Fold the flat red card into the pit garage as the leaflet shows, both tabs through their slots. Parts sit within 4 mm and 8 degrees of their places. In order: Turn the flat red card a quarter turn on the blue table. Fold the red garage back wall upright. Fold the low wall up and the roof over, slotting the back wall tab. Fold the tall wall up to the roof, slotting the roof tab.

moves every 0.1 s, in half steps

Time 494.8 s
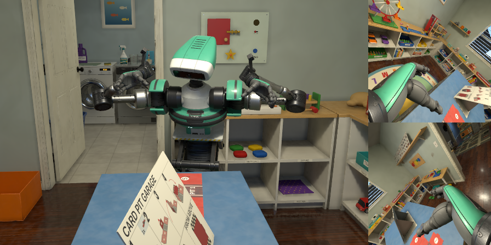C515 R446558618529525407404503471096t515488623i521606624m504606625r487607622l472604602e397591702 L575570608457537418410489542096t515512623i521394624m504394625r487393622l472396602e643593686

R505502496 L506506498
R504492498 L506498499
R503476501e495496524 L507482501e472528451
R503464501498500501500e499486524 L505468502498500501500e452548429
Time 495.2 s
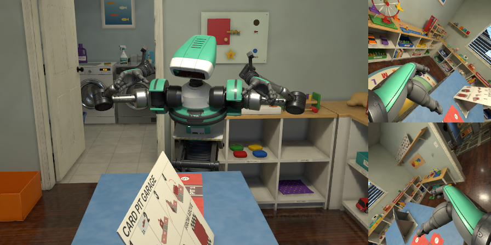C515 R446555618529525408404503471096t515488623i521606624m504606625r487607622l472604602e398591701 L575566608457537418410489542096t515512623i521394624m504394625r487393622l472396602e642595683

R503466497e499480529 L506470498e429566420
R503490492502500499500e497492528 L504492494e409584415
R502502488e493502525 L502506490503500501500e417572429
L500516489e447538453
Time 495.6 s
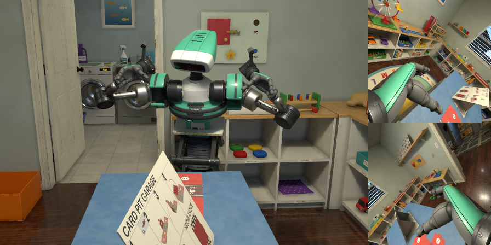C515 R446552618529525408404503471096t515488623i521606624m504606625r487607622l472604602e400589702 L576563608457537418410489542096t515512623i521394624m504394625r487393622l472396602e629610672

R501504493
hold
hold
hold
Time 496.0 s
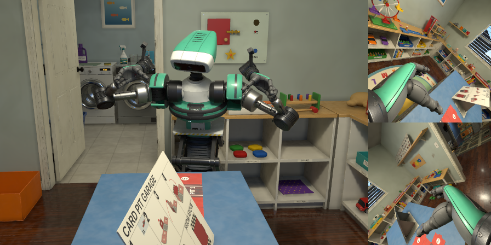C515 R446552618529525408404503471096t515488623i521606624m504606625r487607622l472604602e400589701 L575564608457537418410489542096t515512623i521394624m504394625r487393622l472396602e627611670

Lt517491502i501493497m500497500
Lt548461497i502480490m500484497r499492498l499498499
Lt559431479i504471482m500471491r498479491l496494496
Lt537412459i505469476m500463482r496474486l492488490
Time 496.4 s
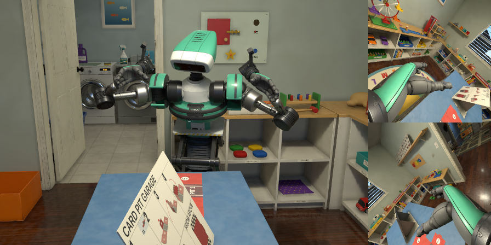C515 R446552618529525408404503471096t515488623i521606624m504606625r487607622l472604602e400589701 L575564608457537418410488542077t572463614i524371611m504371620r486378616l469392600e627611670

Lt498421456i504481482m500471481r496474481l491486488
Lt481451471i502491490m500485488l492487487
Lt481479488m501493493r499490491
Lt488493498i500497496r499495495
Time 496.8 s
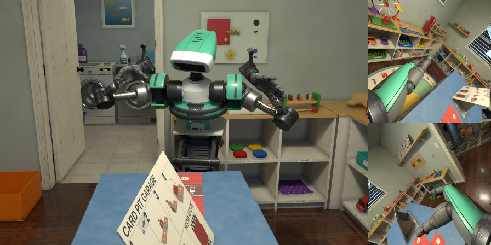C515 R446552618529525408404503471096t515488623i521606624m504606625r487607622l472604602e400589701 L575564608457537418410488542031t561400576i527360601m504349604r483357600l461379588e627611670

Lt494497499l499498497
Rt517509502i501507497m500503500r500501500 Lm500499499
Rt548539497i502520490m500516497r499508497l499502499
Rt559569479i504529482m500529491r498521491l496506496 Lt500499499
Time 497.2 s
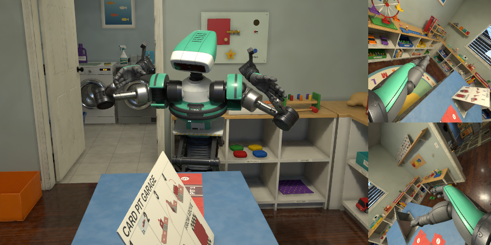C515 R446552618529525408404503471093t550509624i522618619m504617624r487612620l471605602e400589701 L575564608457537418410489542029t555397575i526360601m505346602r482355597l461380589e627611670

Rt537588459i505531476m500537482r497526486l492512490
Rt498579456m500529481r496526482l491514488
Rt481549471i502509490m501514489r497516486l492513487
Rt481521488m501507493r498509491 Lt501500500
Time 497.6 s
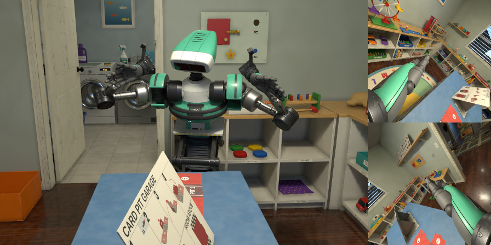C515 R446552618529525408404503471032t564599577i527641600m504650605r483641601l462620589e400589701 L575564608457537418410489542028t556396574i526360601m505346602r482355597l461380589e627611670

Rt488507498i500502497r499505495
R501504493501500497500t494503499l499502497 L502506495
R498516479501498482500t497502498r500501499 L490512487502506495500t499500500e502480490
R495532463502498464500 L475520476502514488500t498499500e507472495
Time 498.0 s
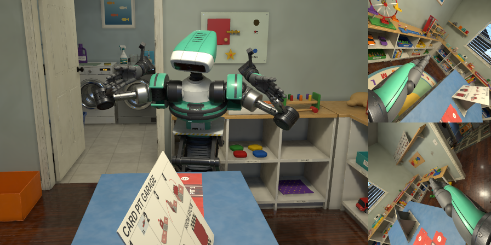C515 R446553617530524408405507470029t556603575i526641601m505653602r482645597l461620588e400590701 L574564607456538418410489543029t558397574i526360601m505346602r482355597l461380589e627611670

R491548447502498445500t500501499 L462528468504520483500e502478490
R488556442506498432500 L456532464504522483500t499500500e488490481
R487560440508500427500 L452534460505524481500e479498472
R489558444511504428500 L448536459505526481500t499500500e475500472
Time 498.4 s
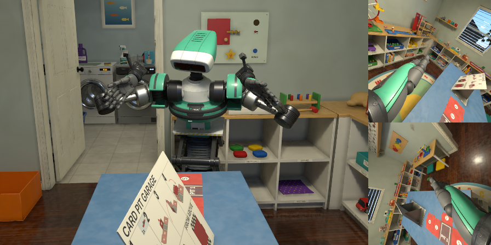C515 R443564605540510409420552471028t556604574i526641601m505653602r482645598l461620589e400596701 L564570600449547427418500557029t556396574i526360601m505346602r482355597l461380589e628609670

R491562447513508429500t501500500 L445540458504528479500t500499500e472502471
R492560451513510429500 L446538460502528480500
R494562455516512430500 L447542462502528480500
R495562459518514431500 L445542463503528481500e462514468
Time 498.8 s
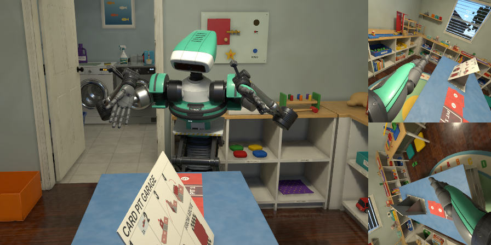C515 R441575596536501407453587483029t558603574i526641601m505653602r482645598l461620589e403603699 L552578593444556439431510572029t557397574i526360601m505346602r482355597l461380588e624610667

R497564462522518434500t498500501 L446542465503528481500e458514468
R498566466524520435500 L446544465502528480500t499500500
R501564471525522437500 L448544466502528480500t498499500
R502564475527524436500t499501500 L451548467502528480500t499499500
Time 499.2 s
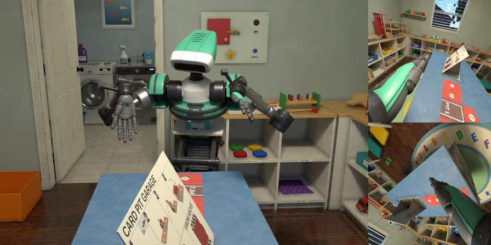C515 R440587590523503403496600502028t555604575i526641601m505653602r482645598l461620589e407609695 L541586586442565451448517584029t557397574i526360601m505346602r482355597l461380588e619612663

R504566479529528440500 L451548467502528480500t498499500
R506566482531530441500 L451548467501528478500t500500501
R509566485532530443500t498501500 L450550469501528478500
R511564489533532445500t496501500 L452550470500528480500
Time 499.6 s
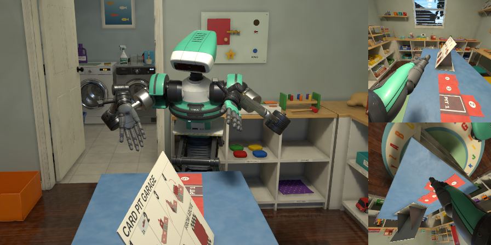C515 R441601587507518402538590519028t555604574i526641601m505653602r482645598l461620589e412614692 L531595581445575463468522592029t557397575i526359601m505346602r482355597l461379588e614613659

R515564494536534447500e520528496 L452554470500528480500t497499500
R516562497537536449500t501500500 L454554470499528478500t496498500
R522562499538538451500t503499500 L457556471499528478500t497499500
R520562502539540453500 L458558472501528478500t500500499
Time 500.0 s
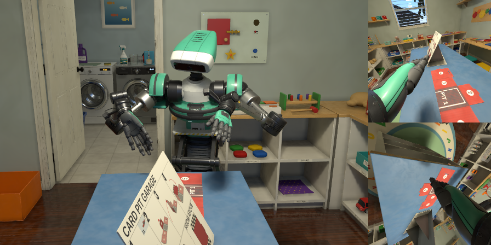C515 R444614588494543410572564525028t555604574i526641601m505653602r482645598l461620589e418619689 L522606576450583474491525596028t553395575i526359601m505346602r482355597l461379588e608614656

R524558505539542455500 L460558472501528478500t502501500
R527558508540542457500 L460558472499530477500
R530556509540544457500 L461562471499530477500
R533554510541544459500 L466564471499530477500
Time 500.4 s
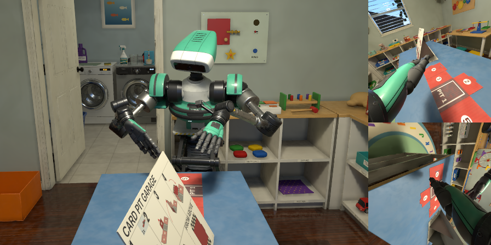C515 R448626591486569429593533514028t555604574i526641601m505653602r482645598l461620588e422623687 L514617570461590483514524596029t555396575i526359601m505346602r482355597l461379588e602613652

R535550511540546461500 L468566470501530476500e458486479
R539550514541548463500 L470566471501530476500
R540546513541548463500 L470566471500530474500
R542546512541550465500 L472568471498530475500
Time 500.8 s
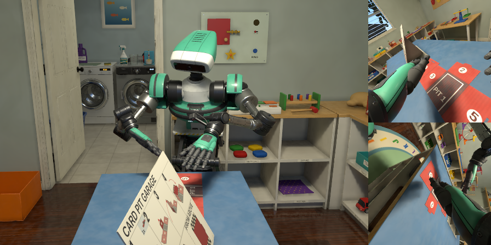C515 R456636595488589456599507488028t555604574i526641601m505653602r482645598l461620588e427627686 L508630565474596490538519590029t555396575i526359601m505346602r482355597l461379588e593611648

R546542511540550466500e525530509 L476564469498530475500
R549540512540550467500 L481562471499528477500
R547536508537550469500 L485554474498524479500
R544532507534546472500 L489550479499520483500
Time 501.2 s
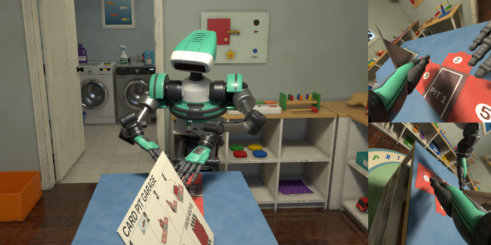C515 R465643599499599484589494454028t555604574i526641601m505653602r482645598l461620588e434632686 L505641561488599493557512581029t555396575i526359601m505346602r482355597l461379588e583609646

R537524504525536478500 L489540481498516486500
R527518502519526483500 L493532483497514488500
R517512499509514492500 L497520488
L501510493
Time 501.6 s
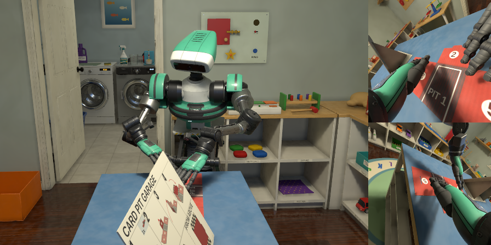C515 R470646600507600495580491440028t555604574i526641601m505653602r482645598l461620588e437635687 L504646558494600493564509576029t555396575i526359601m505346602r482355597l461379588e576608645

L502504495500500500500
R501502497 L501504497
hold
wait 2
R502504495 L502506495
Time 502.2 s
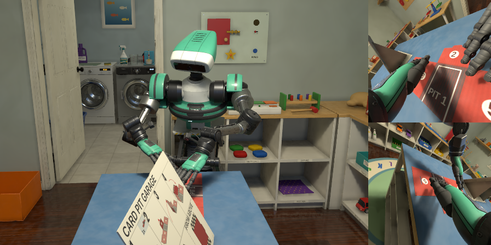C515 R470646600507600495580491441028t555604574i526641601m505653602r482645598l461620588e437635687 L504646558495600493564509576029t555396575i526359601m505346602r482355597l461379588e576608645

R502506495 L503508492
R502506495
hold
hold
R501506497 L501506497
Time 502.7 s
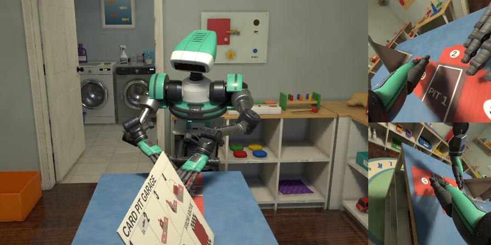C515 R470647599507600495580492441028t555604574i526641601m505653602r482645598l461620588e438635687 L504647558494600493564509576029t555396575i526359601m505346602r482355597l461379588e575608645

R498520496 L498520496
R497538497 L498536494
R495548498 L497546493
R497546497 L498546494
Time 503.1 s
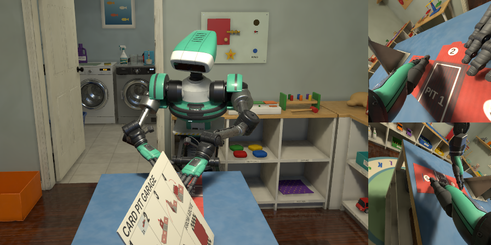C515 R470652599507600495580492441028t555604574i526641601m505653602r482645598l461620588e437637689 L504652558495600493564509576029t555396575i526359601m505346602r482355597l461379588e574610645

R498538496 L500540496
R501532497 L501532497
L500520496
hold
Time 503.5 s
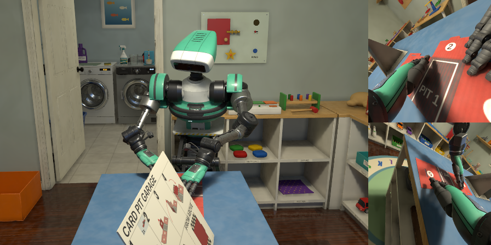C515 R469657599507600494580491440028t555604574i526641600m505654602r482645598l461620588e438638690 L503657557494600492564510576029t555396575i526359600m505346601r482355597l461379588e573612646

R501506497 Li501498496m500501501
Lm500502502
Rm500499500 Li501497496
Ri501503496 Li501497495
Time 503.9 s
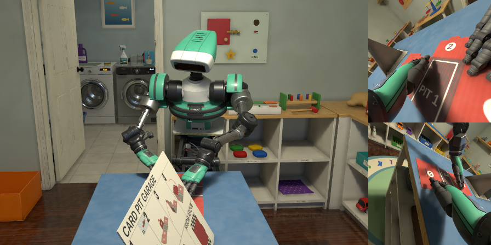C515 R469658599507600494580491440029t555604574i526641600m505654601r482645598l461620588e438638690 L503657557494599492564510576029t555396575i526358599m504346601r482355597l461379588e573612646

Ri501503495m499499501 Li501497495
R503506497i501503495m499498502 Li501498495m500502503
Ri501503495
Ri500501498 Li500499498m500503503
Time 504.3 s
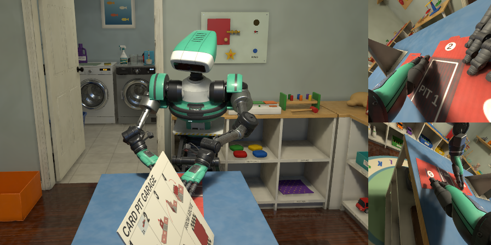C515 R469658599507600494580491441029t555604574i527642599m504653601r482645598l461620588e438638690 L503657557494599492564510576031t555396575i527356596m504345601r482355597l460379588e573612646

R500506496m500500501 Li499500501m500502502
Ri500500499 Li499502503m500503503
Ri500502497m500499502 Li500501502
R501510497 Lm500504504
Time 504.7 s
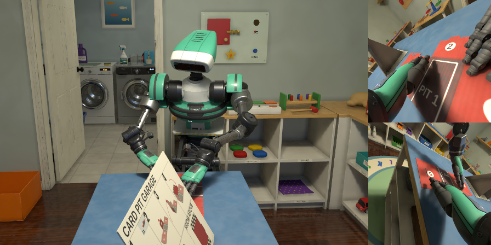C515 R469658599507600494580491441029t555604574i527641600m504654601r482645598l461621588e438638690 L503657557494599492564510576030t555396575i527357597m504346601r482355597l460379588e573612646

R501516497i500503496m501498502 Lm500504504
R501518497i500503496
Ri500503496 Lm500504505l500498497
Ri500502496m501497504
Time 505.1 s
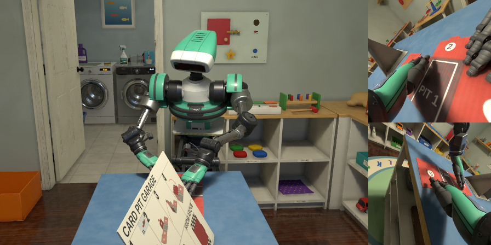C515 R469659599508599493580490441030t555604574i527643598m504655600r482645597l461621588e438639691 L503657557494599492564510576030t555396575i527356597m504346601r482355597l461379588e573612646

Ri500502496m501496505
Ri500502495
L503510497m500504505
R503512497i500503495l500502497 L507514497
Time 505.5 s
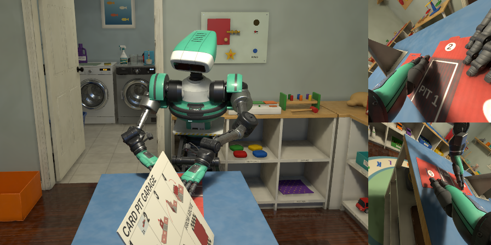C515 R469659599508599493580489441031t555604574i527644595m504655600r482645597l460621588e438639691 L503657557494599492564510576030t555396575i527356597m504346601r482355597l461379588e573612646

R506512499i500500501m501495506 L513518501m501505505
R508512508 L527518508504502498500m500504505
R508512518504498505500i500497504 L543516519504504498500m500505506
R506510530504496505500m501493508 L560514533506508498500m500507507
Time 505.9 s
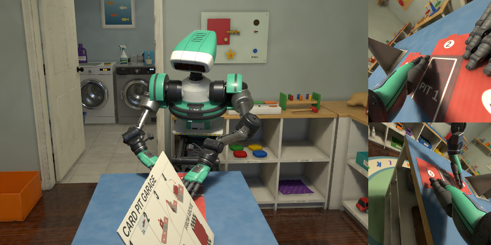C515 R470659601508599493580489440031t555604574i527645595m504656599r482645597l461621588e437640693 L506658559494599491564511576032t555396575i527356596m505344599r482355597l461379588e579614647

R501510539506494504500 L571514544506508498500m500506507e590514518
R491510541506494504500m502492509 L574514551506510498500m500507507
R482510538505494502500i500499501m502492509e481512536 L572514556506510498500i500499499m500508509
R470512532503492503500m502491509 L565512561506512498500m500509510r500501501
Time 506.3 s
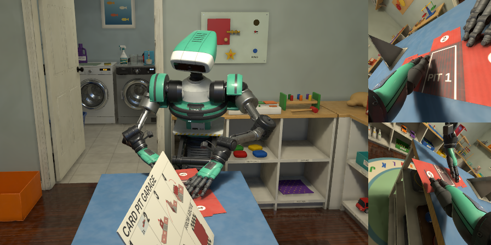C515 R469659609509599493582489443031t555604574i527643596m504656599r482645597l461621588e435643699 L520658569493599491570511571032t555396575i527355596m504344599r482355597l461379588e597617652

R460512528504492505500i500499501r500499501 L559512566507512497500i499501501m500509510
R450510519504492505500i500499501m501491509 L552514571507512497500m500509510
R441510510506494504500i500499502 L545514574507512497500i500501501m501510510
R437512496506494504500m499491509 L538514577507514497500
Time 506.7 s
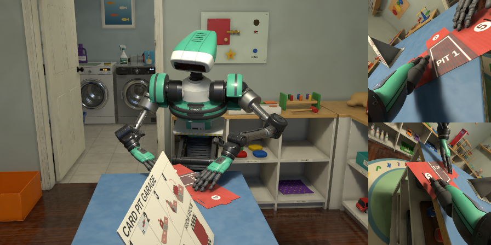C515 R460659613509599493585489448030t555604574i527643597m507655600r482645598l461621588e431642702 L530658583492599491575511565031t555396575i526356597m503345600r482355598l461379588e613618661

R439512485504492505500i500500501m497491510 L532514580507514497500m502510510
R451512471504492505500 L531516578507514497500
R466510460504494505500 L532516575507512497500m503510510
R492510447504494505500i500497503m495490511 L541516570507512497500m504510510
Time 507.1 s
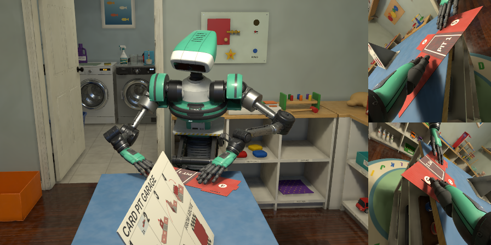C515 R450659609510599494588489453030t555604574i527644597m509655600r482645598l461621588e428638698 L535658598491599492580512559030t555396575i527356597m502346601r482355598l461379588e624616670

R515512439504494505500i500496504m494490511 L551516563507510497500
R532512443i500498502m494490511 L554516549507508495500m505510511
R538514456505498507500i501501499m493491510l499502497 L546514532507506495500
R527512471i501501498m493491509 L529510516
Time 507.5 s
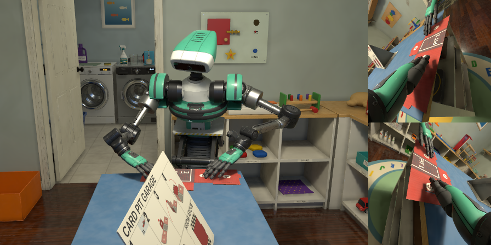C515 R455658600511599495589488457029t555604574i526642599m507653603r482645598l461621588e433633688 L544658608491599492583512555031t555396575i527356597m505346601r482355598l461379588e633610678

R512508486i501501498m493490509 L516508506
R501508493i500501498 Lm501510510
Rm494492507 Lm500509509
Rm494493507
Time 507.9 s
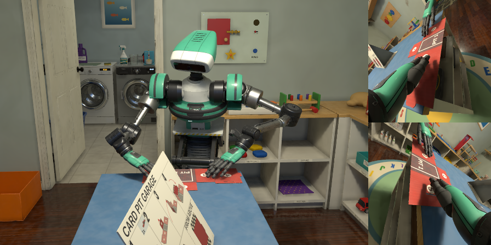C515 R457658599510599495590489458028t555604574i527643597m505652604r482645598l461620588e433632687 L545657609491599493583511555030t555396575i527356597m506347602r482355598l461379588e634609679

Lm499510509
Rm495494506 L504512498m499510510
R500498496m495494506
R500474496 Lm499509509
R500458496m496495505
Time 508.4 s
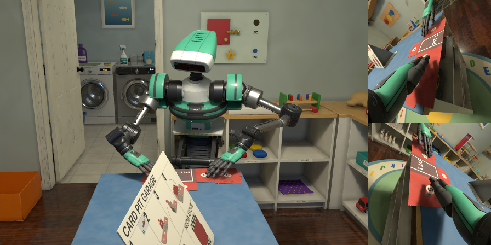C515 R457656599509600496590490457027t555604574i527643597m500648607r482645598l461620588e433632686 L545657609491599493583511555030t555396575i527356597m506347602r482355598l461379588e634609679

R504458498502502504500m501500500e492496501 Lm498509509
R511478511500502500500m504505495 L504506500e499494492
R520500522498500494500m504506494 L506494499
R529518538495500489500m503505495 L506478498m498508508
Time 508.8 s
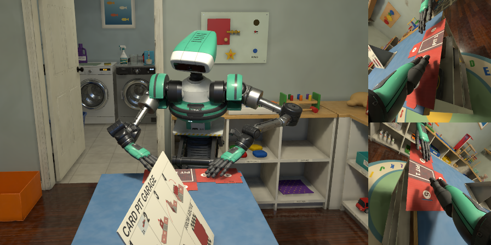C515 R458650601509599495589489456028t555604574i527643597m503651605r482645598l461621588e433633687 L545656609492599494583511554028t555396575i527356597m505350605r482355598l461379588e635608679

R540530553493500483500 L505466496
R548536560491500480500 L502466488502502499500m499502502
R548542562491498478500 L501478476501506502500m501494494
R542542552492498482500 L498496451501512506500m501492492
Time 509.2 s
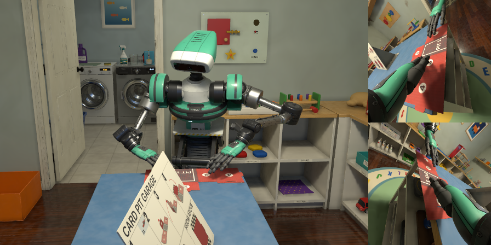C515 R466655611520597490588478457030t555604574i527643597m504654602r482644598l460621588e433644701 L546650608492600495584510554026t555396575i527356597m503355611r482355598l461379588e634607677

R531540537496498486500 L499510422500520511500m501493493
R522534521498500490500e513524545 L498522399500528515500
R513532510e510516535 L495528387499532518500
R509530505499500498500e507510525 L492528386499530518500
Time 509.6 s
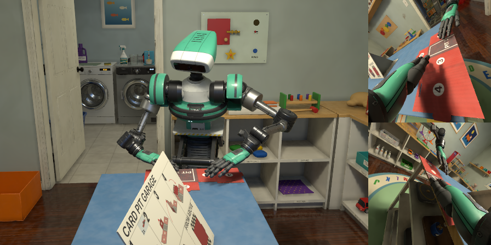C515 R472662618529595486585468459030t555604574i527643597m504654602r482644598l460621588e436649710 L544652590482598497591518538030t555396575i527356597m504347602r482355598l461379587e623614667

R503528501 L493526392498526516500
R501524497497500499500 L493528403498522512500
R500520496491500499500 L493530418498518510500
R501520493485500500500 L492534436498512505500
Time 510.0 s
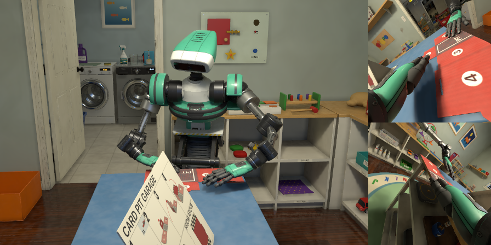C515 R472665618530594482585465460031t555604574i527645595m504656600r482646596l460621588e437650712 L542656572471596501593528522030t555396575i527356597m504347602r482355598l461379587e600615653

R502522490477500501500m501497503l500502497 L493542457
R503522486468500501500i500499502 L495542474
R503522486466500502500i499497505 L500530485
R503520486470500502500i500498504m501497503 L503514488
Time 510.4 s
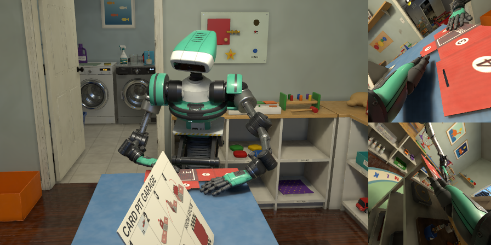C515 R472667616532588464584456468032t555604574i526647593m504655600r482645597l461621588e440652717 L539662568470595501594529519030t555396575i527356597m504346602r482355598l461379587e589613648

R502516488482500503500i500495506m501496504 Lm500499499
Ri500495506 Lm500500499
R500512496i500494507 Lm500501500
Ri501496504
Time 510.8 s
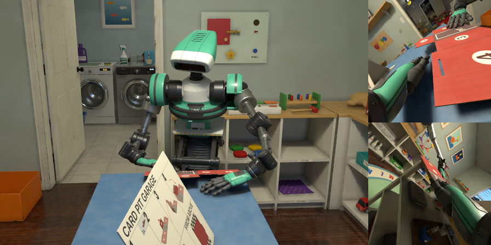C515 R472668615532584456584453473030t555604574i526644597m504654600r482645597l461621588e441653719 L540662568470596501594529519030t555396575i527356597m504347602r482355598l461379587e589613648

Ri500493507
Ri501497502
Ri501498501l499502497 L502508488m500499500
Ri501498501l499502497 L502510488m500500501
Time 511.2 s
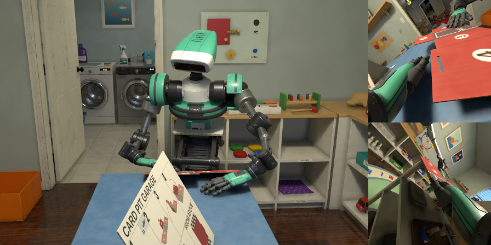C515 R472667615533583456584453473030t555604574i527643598m504654601r482645597l461621588e441653719 L540662568470596501594529519030t555396575i527356597m505346601r482355597l461379587e589613648

Ri501498501m501497504l499502496
Ri501498501l499503496 Lm500501500
Ri501498500m501496505
Ri501498499m501496505r501499501l500502497 Lm500501501
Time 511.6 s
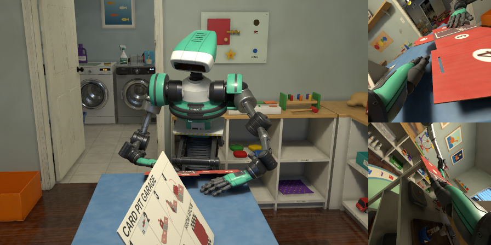C515 R472668615533584456584453473031t555604574i527645596m504654601r482645597l460622587e441653719 L540662568470595500594529519030t555396575i527356597m505346601r482355597l461378587e589613648

Ri501496501m501495506l500500499 Lm500501502
Lm500500501
Ri501497504r500501500l500500499 Lm499501502
Rl500500499
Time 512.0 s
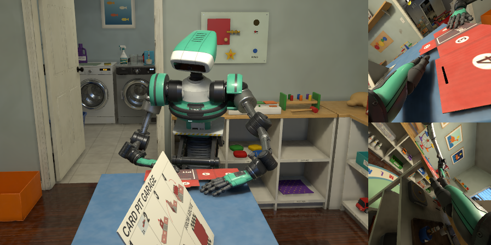C515 R472668614532584456584453472031t555604574i527645592m505654602r483645598l461620589e441653719 L540662568470595500594529519031t555396575i527356597m505346601r482355597l461378587e589613648

Ri501496505m500495505l499503496
Ri501495506 Lm500504504
R502512495495500504500i501495507l499504495
R502516490486500502500i501495507 Lm500503503
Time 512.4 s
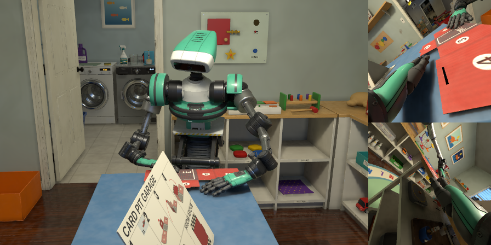C515 R472668614532583455584453473031t555604574i527645593m504653602r483645598l461620589e441653719 L540662568470595500594529519030t555396575i527356597m504347602r482355597l461378587e589613648

R501518487477500503500i501495507 Lm500501500l500500499
R500518485476500504500
R501516487482500503500i501494507
Ri501495506 Lm500502502l500499499
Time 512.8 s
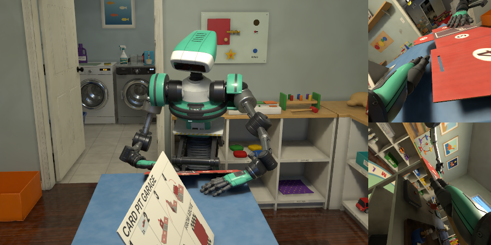C515 R473669612533575442583448481030t555604574i527645595m504653602r483645598l461620589e444655721 L540662568470595500594529519030t555396575i527356597m504347601r482355597l461380589e589613648

Ll499497496
Ri501495506 Ll499497495
Ri501494507m501495506 Ll499498497
L496508491m500502503
